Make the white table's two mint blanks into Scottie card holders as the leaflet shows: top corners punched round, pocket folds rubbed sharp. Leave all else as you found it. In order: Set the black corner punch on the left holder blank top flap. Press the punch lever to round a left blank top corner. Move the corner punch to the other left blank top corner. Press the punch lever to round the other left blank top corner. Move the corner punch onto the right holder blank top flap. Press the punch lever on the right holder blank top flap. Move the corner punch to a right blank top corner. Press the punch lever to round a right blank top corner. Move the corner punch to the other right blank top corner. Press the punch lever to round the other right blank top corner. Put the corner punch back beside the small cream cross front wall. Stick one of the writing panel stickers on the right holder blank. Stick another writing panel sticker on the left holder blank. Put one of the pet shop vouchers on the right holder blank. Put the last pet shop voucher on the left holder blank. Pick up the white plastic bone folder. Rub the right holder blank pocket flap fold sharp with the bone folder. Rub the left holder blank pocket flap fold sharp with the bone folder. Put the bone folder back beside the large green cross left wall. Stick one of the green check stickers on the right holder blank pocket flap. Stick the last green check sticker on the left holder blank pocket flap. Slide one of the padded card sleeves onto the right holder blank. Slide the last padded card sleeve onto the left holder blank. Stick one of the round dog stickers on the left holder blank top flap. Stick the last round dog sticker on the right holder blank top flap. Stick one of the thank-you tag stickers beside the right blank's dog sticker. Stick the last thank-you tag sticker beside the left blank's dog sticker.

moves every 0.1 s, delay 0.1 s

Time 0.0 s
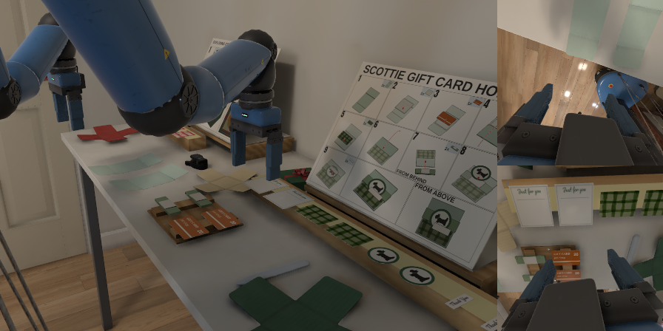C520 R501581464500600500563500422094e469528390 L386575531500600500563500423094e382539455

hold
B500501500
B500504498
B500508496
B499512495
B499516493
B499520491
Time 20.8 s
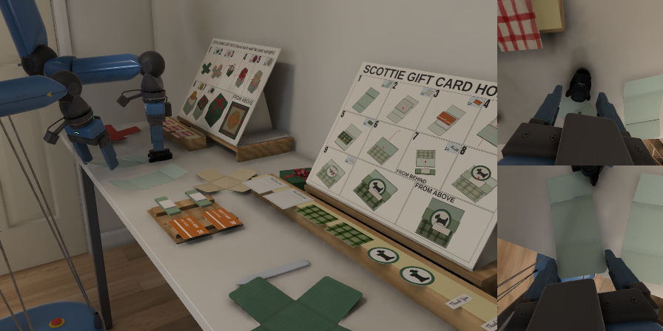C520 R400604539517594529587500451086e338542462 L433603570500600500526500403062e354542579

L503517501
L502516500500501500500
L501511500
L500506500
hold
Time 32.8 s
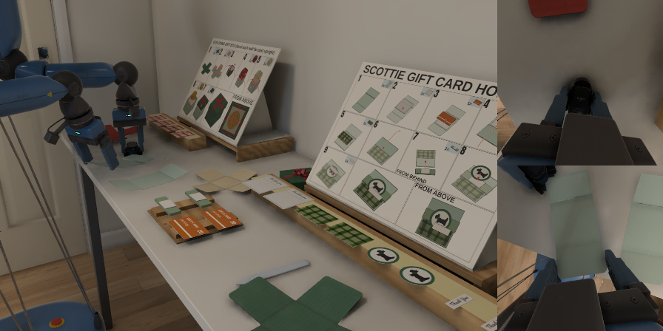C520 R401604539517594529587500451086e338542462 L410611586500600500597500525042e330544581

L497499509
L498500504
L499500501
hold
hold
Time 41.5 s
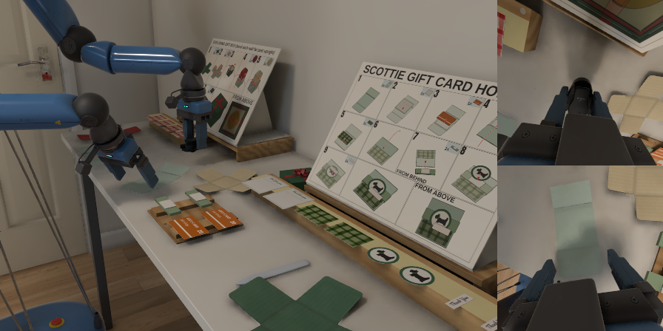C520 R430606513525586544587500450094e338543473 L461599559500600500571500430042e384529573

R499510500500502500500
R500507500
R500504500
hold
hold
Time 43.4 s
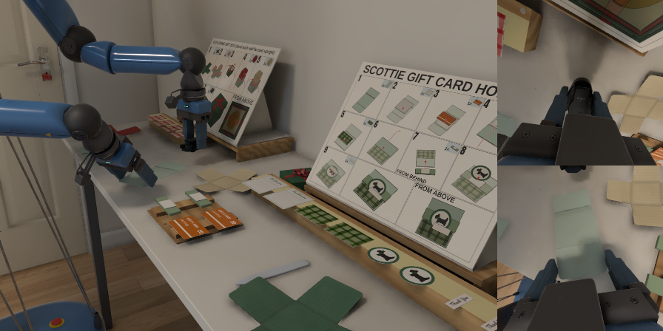C520 R430604513529577557589500454086e336543474 L461599559500600500571500430042e384529573

R526500492499472501500
R521500492495476501500 L501502500
R512501495488485501500 L500509500
R503501499483494500500 L499516500
R499501501481498499500 L498522500
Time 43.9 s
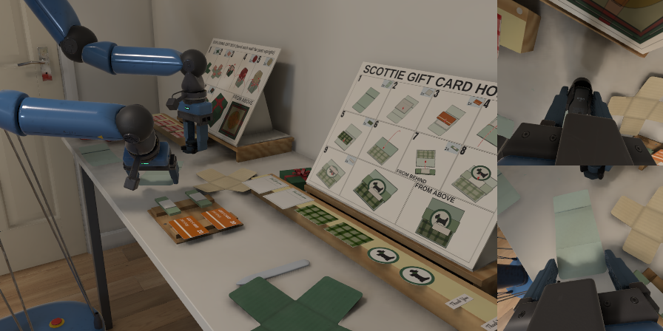C520 R443603509500579561600501499086e363543474 L462601559499600500571501430042e384529573

R499501501481500499500 L498524499
R500501501485500500500 L500518499
R501502500489500500500 L501510500
hold
R500500500
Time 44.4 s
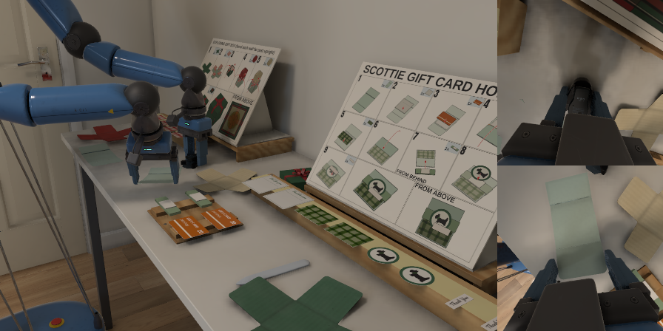C520 R443604509500594535600500501086e364543477 L461611559500600500571500430042e387527572

hold
hold
L496502498
L493502496500499500500
L489502492
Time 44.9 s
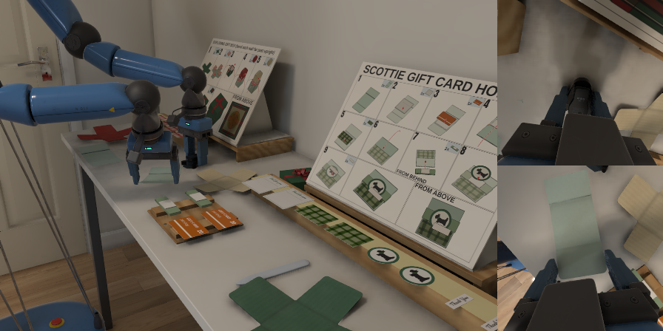C520 R443604509500594534600500501086e364543477 L461611558500600500571500430042e387527572

R500500500499500500500 L488502490
L489502490
L490502491
L493502494
L496502496500500500512
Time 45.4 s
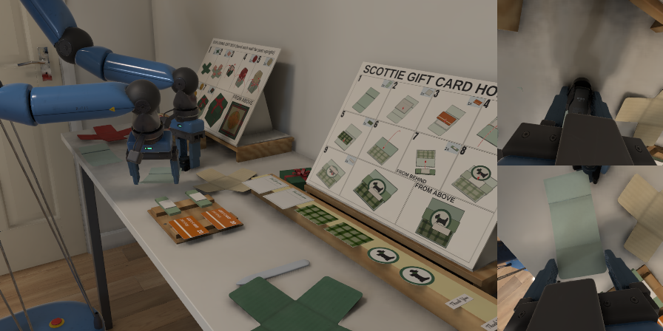C520 R443604509500594533600500501086e364543477 L456611554500600500572500430042e381530571

L497502498
hold
hold
hold
hold
hold
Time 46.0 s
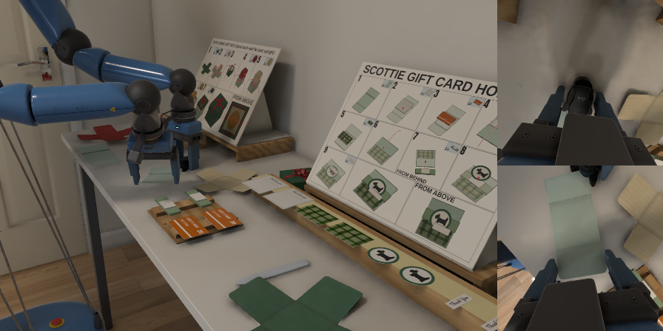C520 R443604509500594533600500501086e364543477 L455612553500600500572500430054e380531571

L499492499
L498484499500500500460
L497482497
L495483495
L494489495
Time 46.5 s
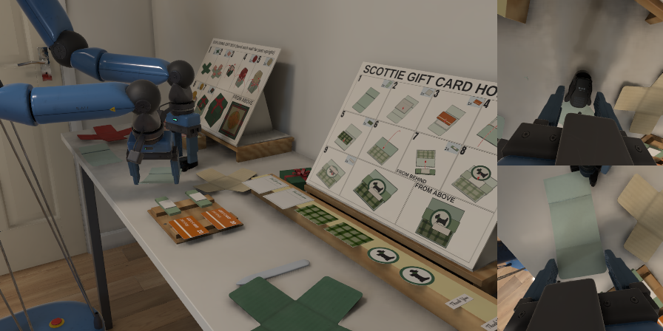C520 R443604509500594533600500501086e364543477 L454605552500600500572500430054e378532571

L495496495
L497501496
L498504497
L498506498
L499506500
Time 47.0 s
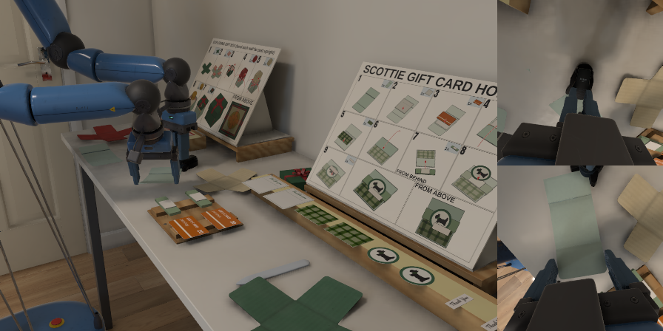C520 R443604509500594533600500501086e364543477 L452604550500600500572500430014e376533570

R500499501 L499504500
R501500501 L500504501
R502500501 L500507500
R503500501 L500509500
R503500501 L500512501
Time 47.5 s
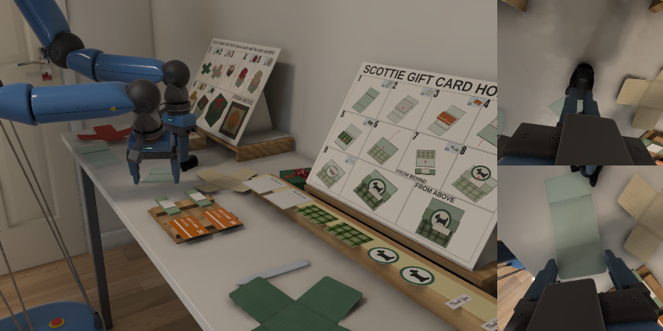C520 R443604509500594533600500501086e364543477 L452606549500600500572500430014e376533570

R504501501 L499515501
L499516501
L500516501
L499516501
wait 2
R503501501 L499514501
R502501501 L499512501
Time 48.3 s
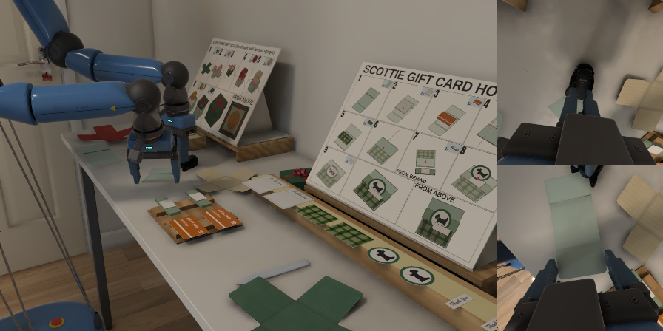C520 R443604509500594533600500501086e365542477 L452606549502600501572500430014e376533570

R501501500 L499509501
R500501500 L500505501
R499501500 L500500501
L500496501499500501540
R499500500 L502494504500500500540
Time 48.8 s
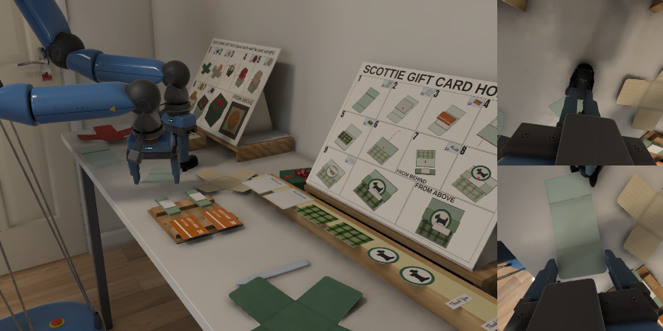C520 R443604509500594533600500501086e364543477 L452606549500600501572500430014e376533570

L505492506500500500540
L506492506499500500540
L505494505500500500534
L503497503
hold
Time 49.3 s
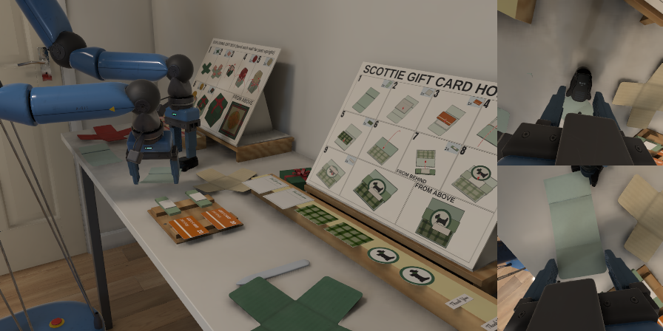C520 R442604509500594533600500501086e364543477 L454602552500600500572500431054e377533571

hold
hold
hold
hold
L501504501
L502509502499501500500
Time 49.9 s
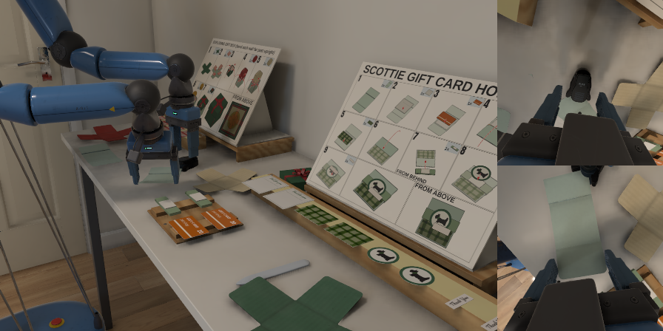C520 R442604509500594533600500501086e364543477 L455602552500600500572500430062e378533571

L502515502499502500500
L502518502500502500500
L501515501
L500510500
L500506500
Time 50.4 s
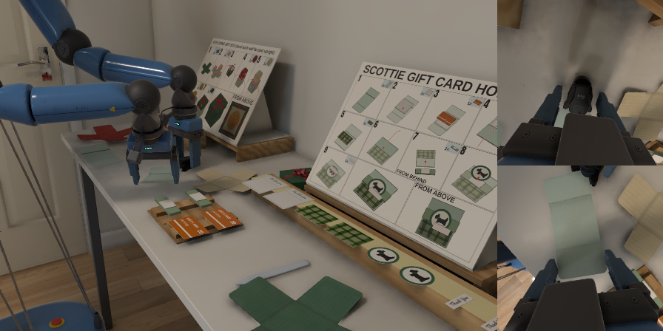C520 R443604509500594533600500501086e364543477 L456610553500600500570500429062e380531571

hold
hold
L500499500500500500474
hold
hold
hold
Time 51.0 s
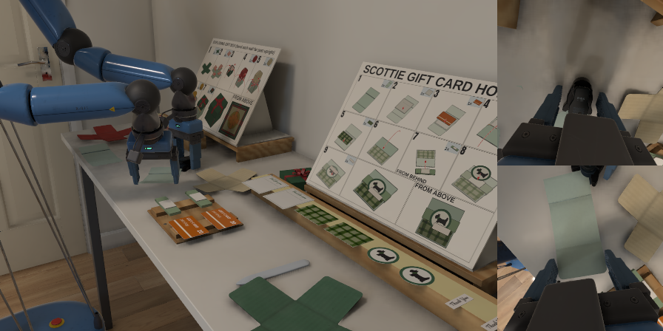C520 R443604509500594533600500501086e364543477 L456611553500600500570500429055e381531571

hold
hold
L499500500
L499500500500500500492
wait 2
L502500502
L505500505500499500500
L508500510500498500500
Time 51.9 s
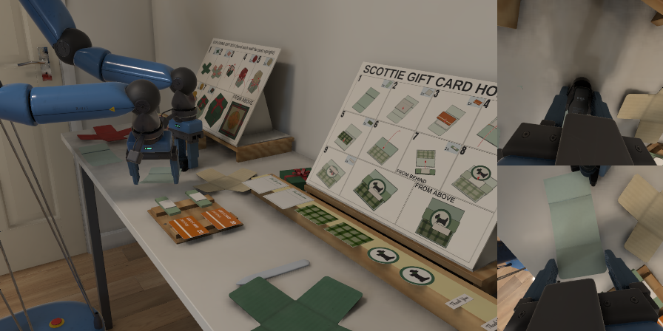C520 R442604509500594533600500501086e364543477 L456611553500600500570500429042e381531571

L510500512500498500500
L509499511
L506499507500499500500
L503499504
hold
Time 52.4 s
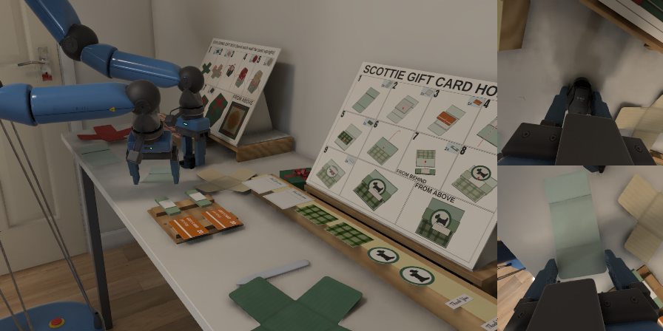C520 R443604509500594533600500501086e364543477 L460611558500600500572500431042e385528572

hold
hold
hold
L500494500
L498488500500497500500
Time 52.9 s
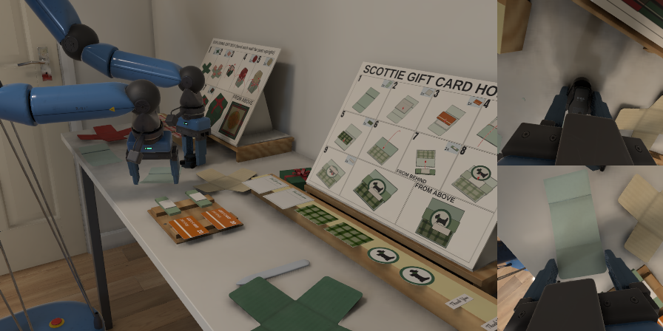C520 R442604509500594533600500501086e364543477 L460611559500600500572500431042e385528572

L489486500500487500500
L479488499500477500500
L470493499500467500500
L465498500500460501500
L464500500500458501500
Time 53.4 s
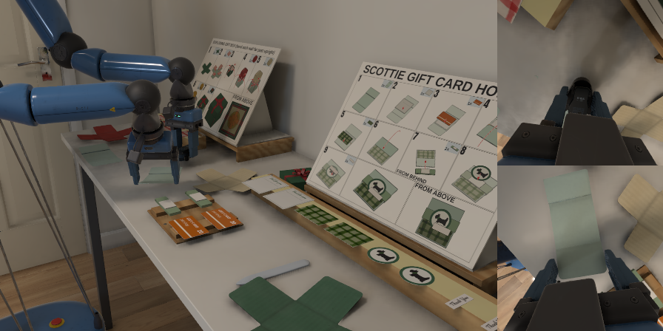C520 R443604509500594533600500501086e364543477 L452605559501600500591499458042e374535574

L464500499500457500500
L464500499500457500500
L464501499500458500500
L466502499500460500500
L469505500500463500500
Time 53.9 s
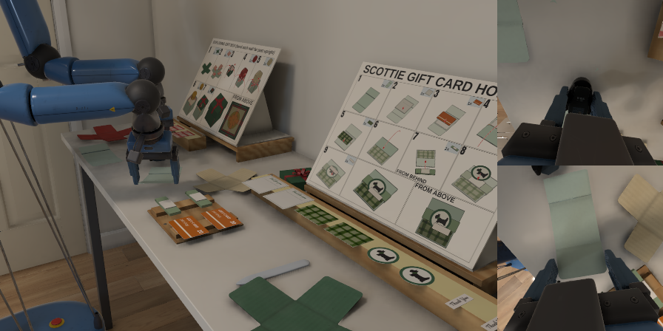C520 R443604509500594533600500501086e364543477 L432605558501600500592499538042e354542577

L479511500500474501500
L489515500500486501500
L496513500500494500500
L499508500
hold
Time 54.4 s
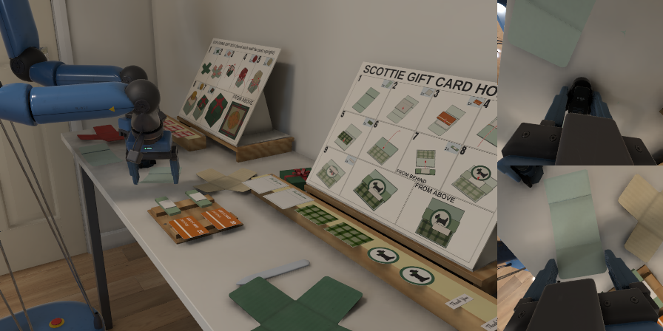C520 R442604509500594533600500501086e364543477 L422611558500600500569500572042e345543579

hold
L502502497
L506502495
L509502492
L511502490
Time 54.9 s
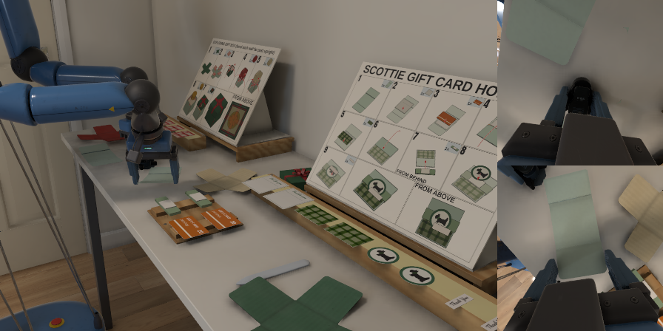C520 R442604509500594533600500501086e364543477 L423611557500600500569500572042e347543578

L511502490
L509502492
L505502495
L503503497500500500512
hold
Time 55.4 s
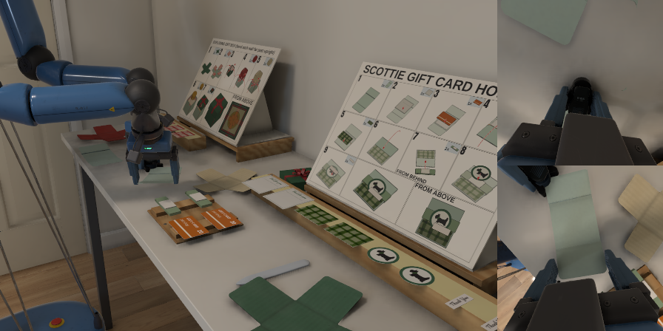C520 R442604509500594533600500501086e364543477 L428611553500600500569500572042e352542576

hold
hold
hold
hold
L500499500
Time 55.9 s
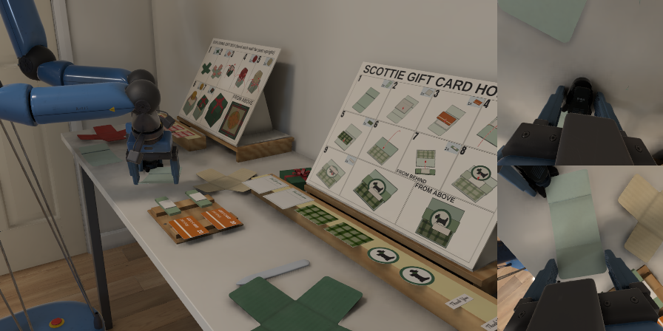C520 R443604509500594533600500501086e364543477 L429612552500600500569500573054e353542576

hold
hold
hold
L501492499
L501484499500500500460
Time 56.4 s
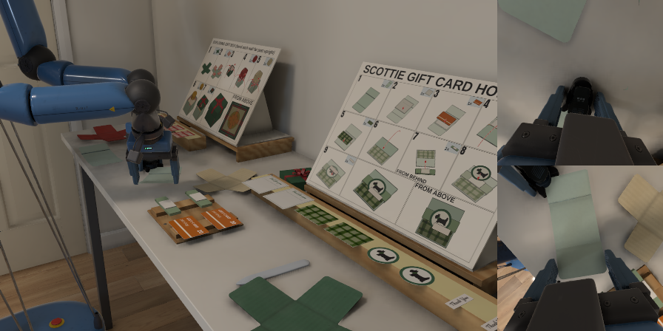C520 R443604509500594533600500501086e364543477 L429611552500600500569500572054e353542576

L503482497
L504484495
L505489495
L505495495
L504501496
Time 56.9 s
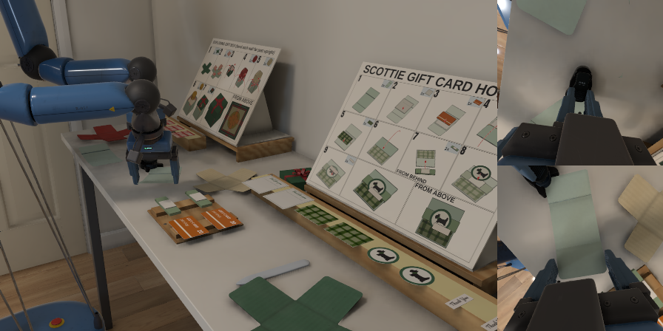C520 R442604509500594533600500501086e364543477 L430603551501600500569500572020e354542575

L503504498
L501505499
L500505499
L500504500
R500500501 L500505500
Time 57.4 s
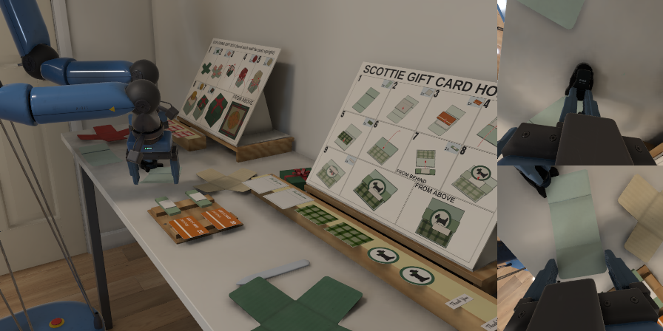C520 R442604509500594533600500501086e364543477 L432605549500600500569500572014e356541574

R501500501 L500507500
R502500501 L500510500
R503500501 L500513500
L500515500
L500517500
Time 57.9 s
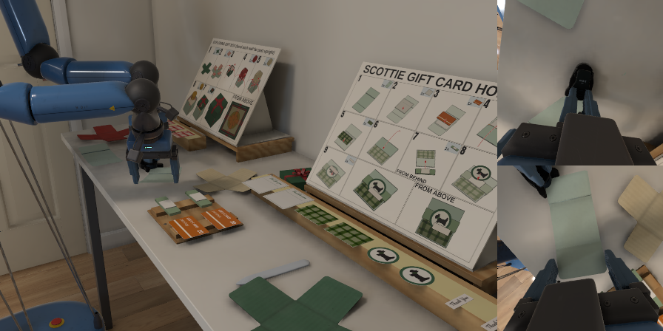C520 R443604510500594533600499501086e364542477 L432606549500600501569499572014e357541574

L499517500
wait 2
L499515500
R502501501 L499513500
R501501500 L499509500
L499505500
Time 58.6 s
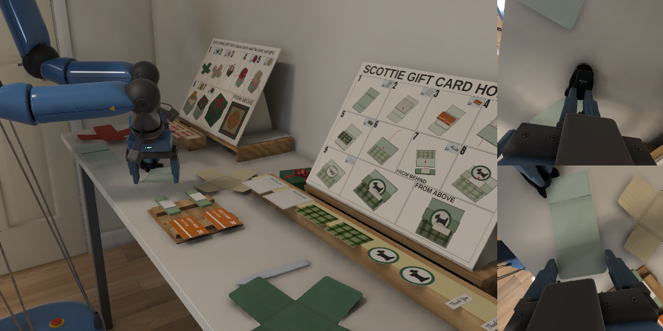C520 R443604510500594533600500501086e364543477 L432606549500600501569499573014e357541574

L499501500
R500500500 L499497501499500499540
L496494503499500499540
L494492505499500500540
L494492506500500500540
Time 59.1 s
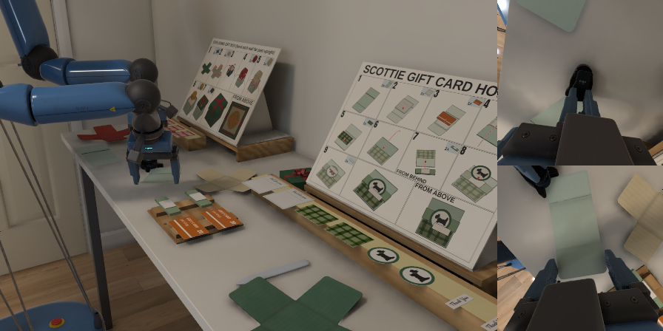C520 R443604509500594533600500501086e364543477 L431604550500600500569500573014e355541575

L494495505500500500540
L497498503500500500540
L500500501500500500540
L500500500500500500535
hold
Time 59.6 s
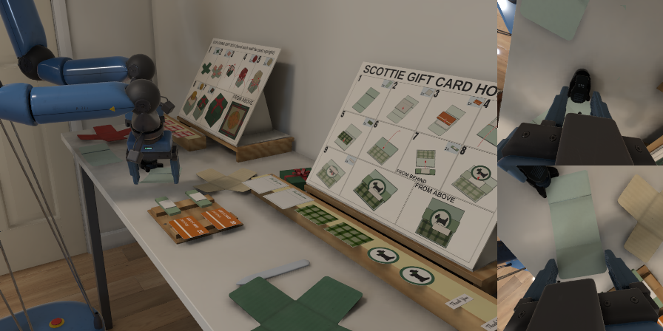C520 R443604509500594533600500501086e364543477 L429602552500600500569500573049e353542576

hold
hold
hold
hold
L499504501500501500500
L498509502500502500500
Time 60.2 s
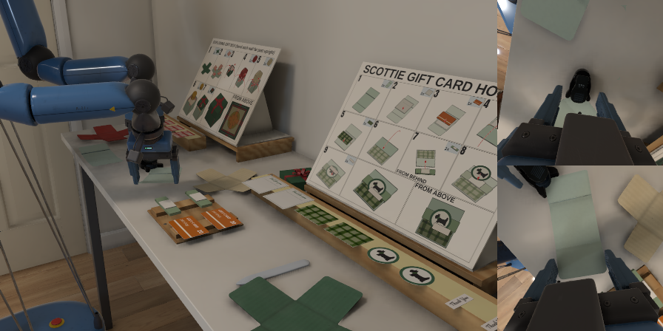C520 R443604509500594533600500501086e364543477 L429602552500600500569500573062e353542576

L498515502
L498518501500501500500
L499516501
L500511500
L500505500
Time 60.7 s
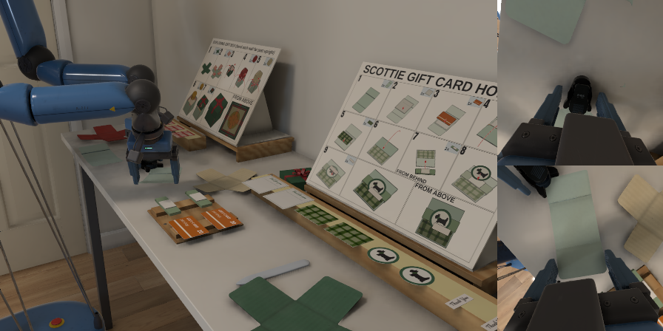C520 R443604509500594533600500501086e364543477 L428610553500600500571500571062e352542576

hold
hold
L500500500500500500474
hold
hold
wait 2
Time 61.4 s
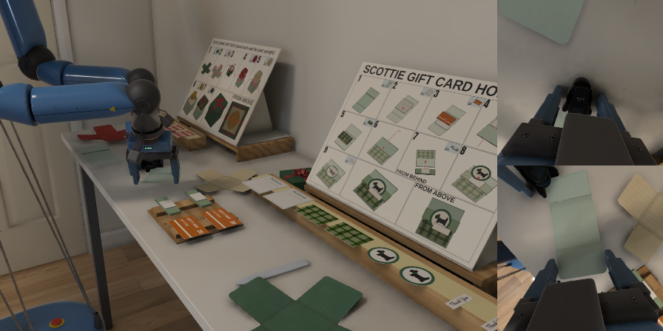C520 R443604509500594533600500501086e364543477 L428611553500600500571500571061e352542576

hold
hold
hold
L500499500500500500492
hold
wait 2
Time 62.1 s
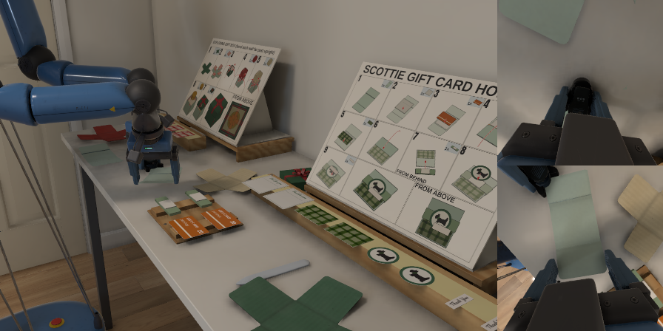C520 R443604509500594533600500501086e364543477 L428611553500600500570500571042e353542576

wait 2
L497500502
L494500505
L490499509500499500500
L488499511
L490499510500499500500
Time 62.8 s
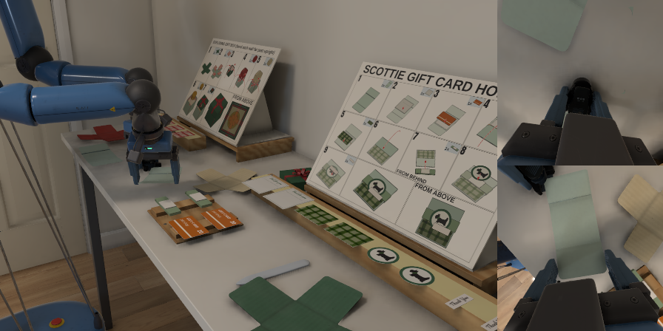C520 R443604509500594533600500501086e364543477 L426611555500600500570500571042e350543577

L493499507
L496500503
R500500499
hold
hold
